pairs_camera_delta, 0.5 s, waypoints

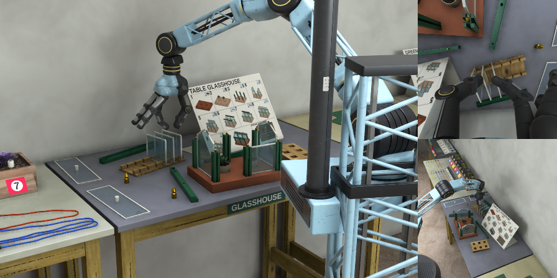R -130 -56 2226, -2 95 30, -90 11 -43, 16, tips 0 -21 176, 30 125 157, 0 19 178, -30 122 159. Base. Camera 792, -1 -95 -31

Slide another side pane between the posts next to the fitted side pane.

position x=-61 y=+6 z=+31 rotation rx=-0.4 ry=-16.9 rz=-5.2 grip=-1 thumb thumb_x=+0 thumb_y=+0 thumb_z=+0 index index_x=+0 index_y=+0 index_z=+0 middle middle_x=+0 middle_y=+0 middle_z=+0 ring ring_x=+0 ring_y=+3 ring_z=-3
